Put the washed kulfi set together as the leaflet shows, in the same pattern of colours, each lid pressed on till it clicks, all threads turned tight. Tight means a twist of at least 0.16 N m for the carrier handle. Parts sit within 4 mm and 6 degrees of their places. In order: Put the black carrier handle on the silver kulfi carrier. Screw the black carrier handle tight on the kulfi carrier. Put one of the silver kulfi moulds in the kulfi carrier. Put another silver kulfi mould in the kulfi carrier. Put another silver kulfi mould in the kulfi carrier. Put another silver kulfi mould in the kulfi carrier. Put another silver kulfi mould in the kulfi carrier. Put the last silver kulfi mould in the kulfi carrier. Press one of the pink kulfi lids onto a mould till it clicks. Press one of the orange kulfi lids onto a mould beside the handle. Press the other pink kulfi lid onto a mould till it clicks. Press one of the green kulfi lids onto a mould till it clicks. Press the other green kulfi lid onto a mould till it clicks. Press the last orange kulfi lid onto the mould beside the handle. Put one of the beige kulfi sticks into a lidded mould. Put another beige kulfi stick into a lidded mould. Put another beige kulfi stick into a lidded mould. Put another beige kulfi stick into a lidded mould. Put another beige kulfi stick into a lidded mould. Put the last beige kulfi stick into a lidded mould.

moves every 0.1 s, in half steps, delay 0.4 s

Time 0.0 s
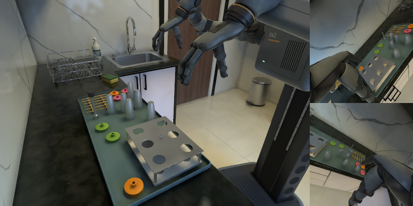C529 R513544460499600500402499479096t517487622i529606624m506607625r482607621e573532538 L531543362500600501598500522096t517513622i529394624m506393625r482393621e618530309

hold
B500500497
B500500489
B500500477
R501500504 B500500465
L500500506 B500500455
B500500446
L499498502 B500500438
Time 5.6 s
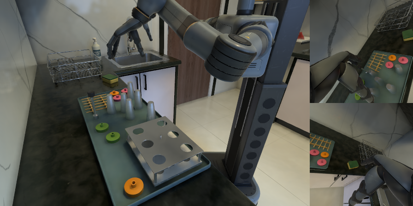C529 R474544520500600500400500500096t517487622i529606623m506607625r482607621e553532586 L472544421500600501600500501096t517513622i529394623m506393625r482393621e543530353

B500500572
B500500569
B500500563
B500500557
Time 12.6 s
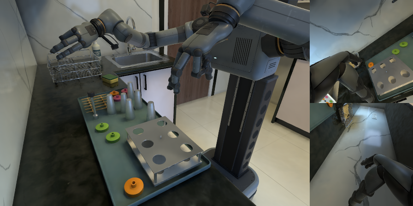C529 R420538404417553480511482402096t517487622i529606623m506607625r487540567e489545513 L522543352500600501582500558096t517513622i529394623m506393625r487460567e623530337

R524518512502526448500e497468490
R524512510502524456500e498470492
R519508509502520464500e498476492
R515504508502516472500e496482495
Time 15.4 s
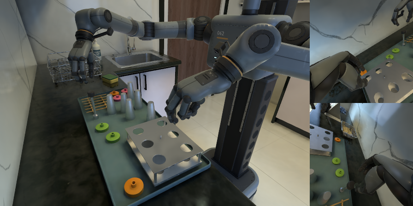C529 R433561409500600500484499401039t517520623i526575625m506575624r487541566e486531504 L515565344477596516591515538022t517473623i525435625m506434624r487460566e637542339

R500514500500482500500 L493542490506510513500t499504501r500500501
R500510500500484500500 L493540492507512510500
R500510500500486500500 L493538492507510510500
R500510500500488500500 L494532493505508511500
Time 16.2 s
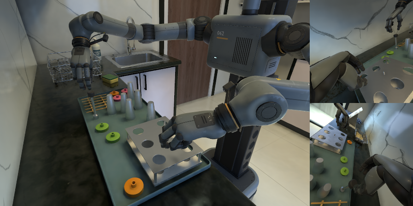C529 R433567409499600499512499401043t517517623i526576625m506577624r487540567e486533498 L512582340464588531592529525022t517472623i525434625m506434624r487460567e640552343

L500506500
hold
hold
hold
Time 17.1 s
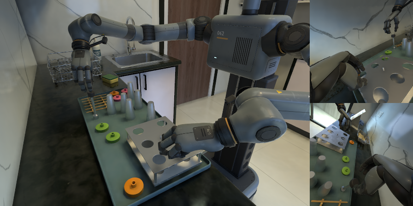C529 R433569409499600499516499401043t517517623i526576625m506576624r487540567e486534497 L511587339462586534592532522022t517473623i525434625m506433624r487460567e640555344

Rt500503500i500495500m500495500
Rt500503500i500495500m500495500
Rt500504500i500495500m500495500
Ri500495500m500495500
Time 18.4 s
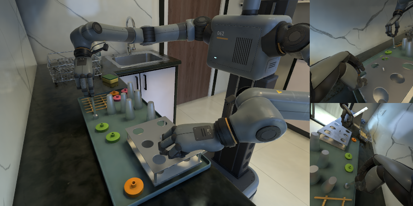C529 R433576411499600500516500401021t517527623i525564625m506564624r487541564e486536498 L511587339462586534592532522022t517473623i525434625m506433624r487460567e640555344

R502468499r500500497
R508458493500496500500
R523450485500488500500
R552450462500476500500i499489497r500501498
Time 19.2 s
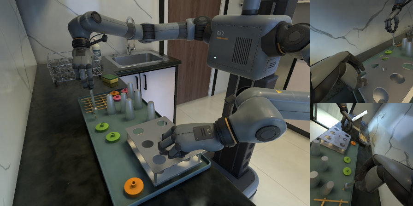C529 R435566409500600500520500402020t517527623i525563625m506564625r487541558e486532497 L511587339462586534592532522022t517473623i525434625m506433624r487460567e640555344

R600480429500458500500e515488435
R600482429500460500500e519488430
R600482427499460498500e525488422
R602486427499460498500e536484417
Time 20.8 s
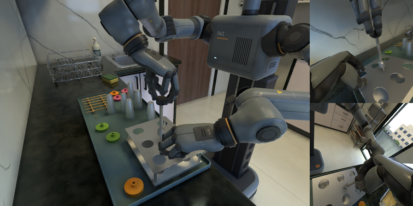C529 R503557359500600500592500462020t517527623i525563625m506564625r486543556e508523447 L511587339462586534592532522022t517473623i525434625m506433624r487460567e640555343

R500508506499500502500
R499510504
R501510502
R500510500
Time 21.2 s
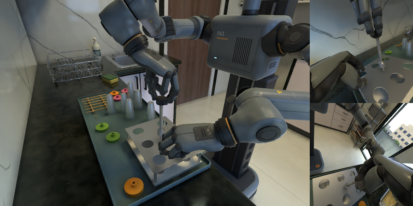C529 R503558360500600500592500462020t517527623i525563625m506564625r486543556e507524447 L511587339462586534592532522022t517473623i525434625m506433624r487460567e640555343

R500500500
hold
R499500498
hold
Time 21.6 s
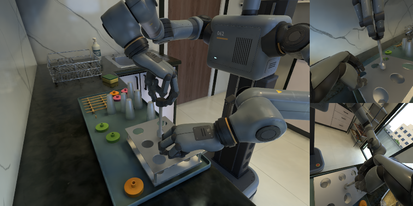C529 R503559360499600499592501462020t517527623i525563625m506564624r486543556e505525449 L511587339462586534592532522022t517473623i525434625m506433624r487460567e640555343

hold
hold
R500492500
R500488500
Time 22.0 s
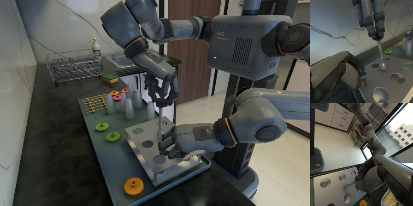C529 R503560360499600500592501462020t517527623i525563625m506564625r486543556e505526449 L511588339462586534592532522022t517473623i525434625m506433624r487460567e640555343

hold
hold
hold
hold
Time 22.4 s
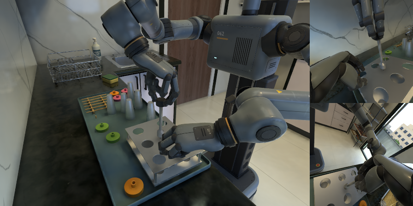C529 R503559360499600500592501462020t517527623i525563625m506564625r486543556e505525449 L511587339462586534592532522022t517473623i525434625m506433624r487460567e640555343

R500500500501500498500
R500502500503500497500
R499506498503500497500
R500510500
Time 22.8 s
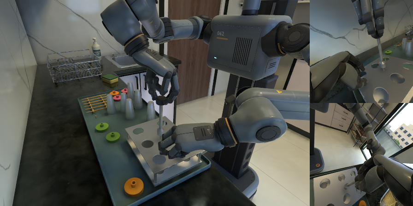C529 R503558360499600500592501462020t517527623i525563625m506564625r486543556e505525449 L511587339462586534592532522022t517473623i525434625m506433624r487460567e640555343

R500510500
R498510501
R501498502
R500498500
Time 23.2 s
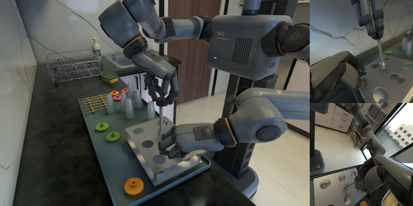C529 R503559360501600501592500462020t517527623i525563625m506564625r486543556e507524447 L511587339462586534592532522022t517473623i525434625m506433624r487460567e640555343

hold
hold
hold
hold
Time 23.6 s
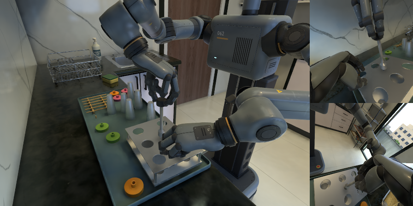C529 R503559360501600501592500462020t517527623i525563625m506564625r486543556e507525447 L511587339462586533592532522022t517473623i525434625m506433624r487460567e640555343

R498494501
R498488501
hold
hold
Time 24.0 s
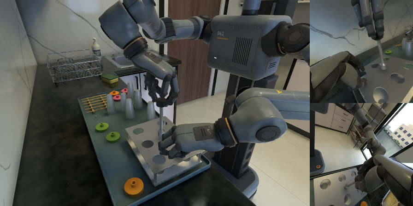C529 R503559360501600501592500462020t517527623i525563625m506564625r486543556e507525447 L511587339462586534592532522022t517473623i525434625m506433624r487460567e640555343

hold
hold
R500500500
R499502498
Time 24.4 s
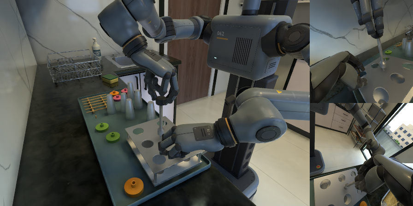C529 R503558360501600501592500462020t517527623i525563625m506564625r486543556e507524447 L511587339462586534592532522022t517473623i525434625m506433624r487460567e640555343

R499506496
R499510498
R500510500
R498510501
R500510500
R501512502
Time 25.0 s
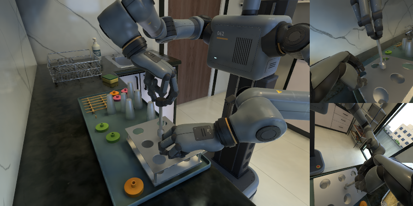C529 R502559360501600501592500462020t517527623i525563625m506564625r486543556e508524446 L511587339462586534592532522022t517473623i525434625m506433624r487460567e640555343

R501510502
R500500500
hold
hold
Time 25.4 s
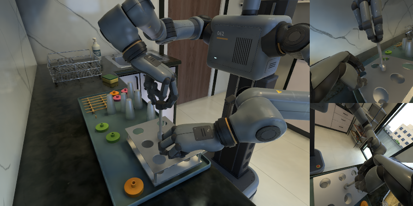C529 R502561359501600501592500462020t517527623i525563625m506564625r486543556e508525446 L511587339462586534592532522022t517473623i525434625m506433624r487460567e640555343

hold
hold
hold
R499500498500504500500
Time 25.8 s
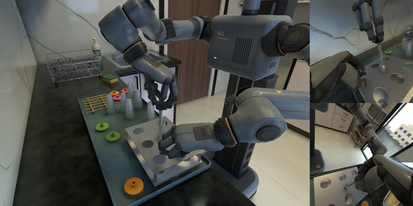C529 R502562360501600501592500462020t518526624i525563625m506563624r486543556e507526447 L511587339462586534592532522022t517473623i525434625m506433624r487460567e640555343

R499498498500532500500t501520494i499489496m500491497 L503506495
R499498498500562500500 L505512490
R500500500498578501500 L504514491
R500498500498592501500 L503516495
R500498500500602500500t501519495i499490497 L501516498
R500498500500604500500e471490558
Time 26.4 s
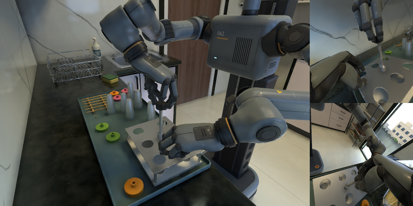C529 R503562360501600502588500453020t518526624i525563625m506563624r486543556e504528450 L511588339462586534592532522022t517473623i525434625m506433624r487460567e640555343

R501500502500604500500
R502500501500602500500 Lt499502501
R502500501500604500500
R502500501500604500500 Lt498503501
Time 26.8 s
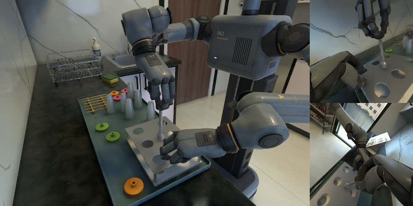C529 R502562360500600502540501408020t517527623i525563625m506564625r486543556e493533466 L512590338462586533592533522021t518471623i525434625m506433624r487460567e641555344

R501500502500604500500 L499508502
R502500501502606501500t503517495e537482433 L501508502t497504500
R502500501502606501500
R502500501502604501500e556486421
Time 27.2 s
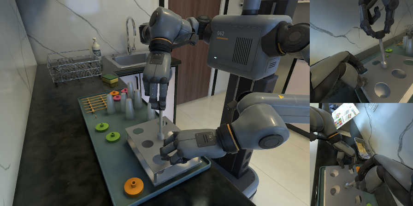C529 R502562359501600501464501407020t516527623i525564625m506565625r486543556e492530469 L512590337462586534592532522020t518471623i525434625m506433624r487460567e641555344

R505500503504604499500e565458423 Lt496505501e501504502
R505502503504604499500e575432428
R505500503502588501500e574440439
R505500503502550501500
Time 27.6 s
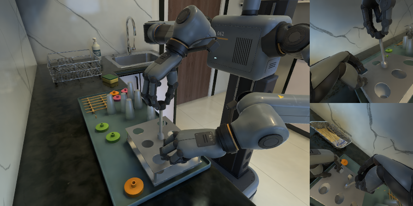C529 R502561359501600499408501460020t516527624i525564625m506565625r486543556e499527457 L512590338462586534592532522020t518471623i525434625m506433624r487460567e641555344

R505500503 Lt496505501
hold
Lt496505501
Rt501510497i499493498m500494498
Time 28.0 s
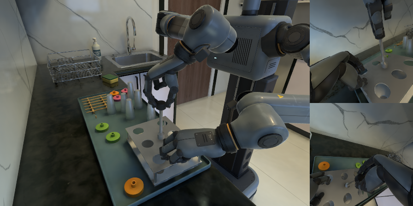C529 R502561359500600499405500531020t517527624i525564625m506565625r486543556e513517442 L512590338462586534592532522021t517471623i525434625m506433624r487460567e640556344

R504498501t500502500i500499500m500499500e502486501 Lt496505501
Rt500499500i500501500m500501500e503480503
Rt500499500i500501500m500502500 Lt496506501
R504498501502484499500t500498500i500502500m500502500
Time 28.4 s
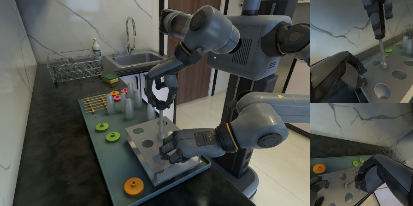C529 R502561360500600499408500538020t518527624i525564625m506564625r486543556e515516441 L512590338462586534592532522021t517472624i525434625m506433624r487460567e641556344

R502500501502444499500t500497500i500502500m500502500
R501500502499410498500t499495500i501505499m500506499r500499503
R499500502499398498500t499497500r500498506 Lt496507500
R498500501500396500500m500504499r500497506e436496581
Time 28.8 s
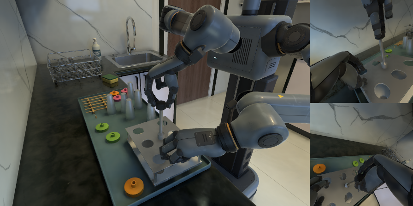C529 R503561360500600499407500538024t518526624i525567626m506567625r486543556e516514441 L512590338462586534592532522021t517471624i525434625m506433624r487460567e641556344

R500502500500396500500i500501500m500500499r500498507 Lt497508500
R500500500500396500500i500499500m500499500e453508576
R498500501499394498500r500500504
R498500499499398498500 Lt497508501
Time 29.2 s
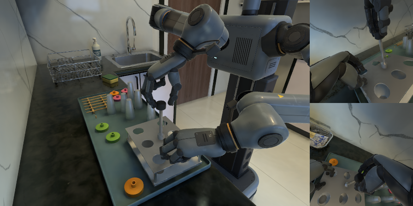C529 R503561360500600500402500482033t517522624i526572625m506572625r487542559e503512453 L512590338461586533592533522021t516471624i525434625m506433624r487460567e641556344

R496500499498402499500e481518537
R495500497498404499500
R497498497499406498500
R497500497500406500500
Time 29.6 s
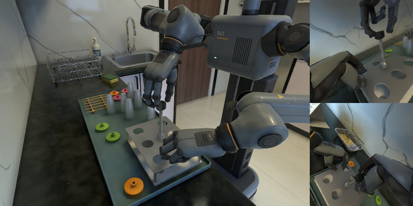C529 R503561360499600501444500417034t517522624i526572625m506572624r487540566e493514469 L512590338461586534592533522021t516472623i525434625m506433624r487460567e640556344

R497500497500404500500 Lt498508502
R499500496500404500500
R501500498502406499500
R499500498502410499500
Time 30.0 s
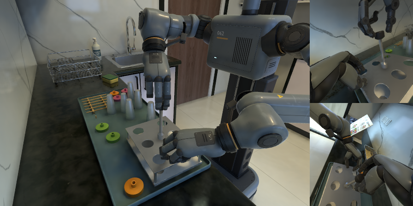C529 R502561361499600500513500401034t517522624i526572625m506572625r487540567e491518473 L512590338461586533592533522022t516472623i525434625m506433624r487460567e640556344

R501500498502428499500 L502510499
R502502499502464499500 Lt497509501
R501502502502490499500
hold
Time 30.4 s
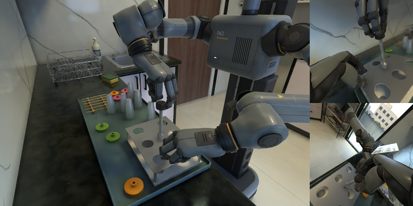C529 R502561360499600499575500434034t517522624i526572625m506572625r487540567e497524460 L512590338461586533592533522022t517472624i525434625m506433624r487460567e641556344

hold
R501502498t500505500i500495500m500495500
R503504497
Rt500505500i500495500m500495500
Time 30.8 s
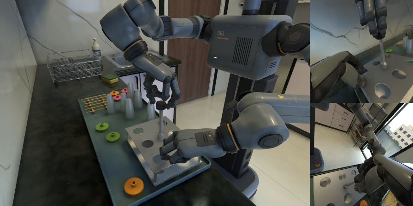C529 R502561360500600499593500462034t517522624i526572625m506572625r487540567e505523449 L512590338461586533592533522022t517472624i525434625m506433624r487460567e640556344

Rt500505500i499495500m500495500
Rt500499500i500495500m500495500
R499500498500506500500i499495500m500499500
R499502498500538500500t500506499i500498499m500498499e461500545
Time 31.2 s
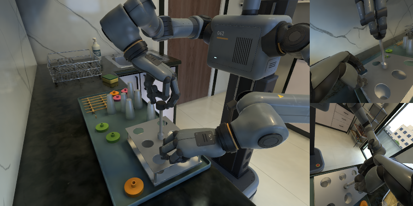C529 R503561360500600499593500462027t517525624i525568625m506569625r487540567e505523449 L512590338461586533592533522022t517472624i525434625m506433624r487460567e640556344

R498502499500572500500t501515497i500497499m500496498r500500498
R497502503499588498500t502518495i500495498m500494497r500500497
R498500501499592498500t502517495i499493498m500492497
R501500498499596498500t502517495i499491497m500490496r500500497
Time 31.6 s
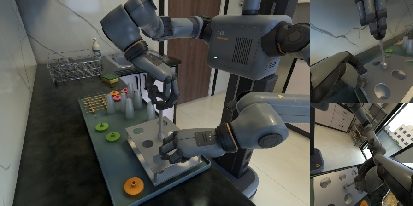C529 R503561360500600499592500461024t517524624i525564625m506565625r487540567e504523450 L512590338461586533592533522022t517472624i525434625m506433624r487460567e640556344

R501500498499596498500t502517495i499490497r500500497
R500500500499592498500
R500502500500594500500r500500497 Lt497509500
R500502500500598500500
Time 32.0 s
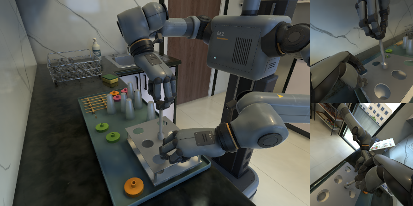C529 R502561360499600500554501416021t517528623i525565625m506566625r487540564e493522467 L512590338461586533592533522022t517473624i525434625m506433624r487460567e640556344

R500502500502602499500
R500502500502608499500r500501497
R498502499502614501500 Lt496508501
R498502499503618503500e555488416
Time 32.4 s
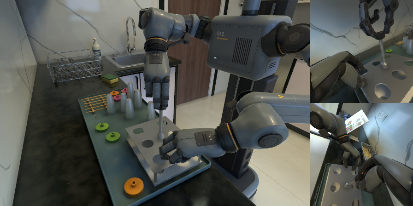C529 R503561360500600500485500401020t516528623i525565625m506566624r487540561e491515473 L512590338461586534592533522022t517473624i525434625m506433624r487460567e640556344

R498502501502618501500
R498502499502616501500r500501499e577506407 Lt497507502
R500502500504602501500e583494420
R500500500502558501500
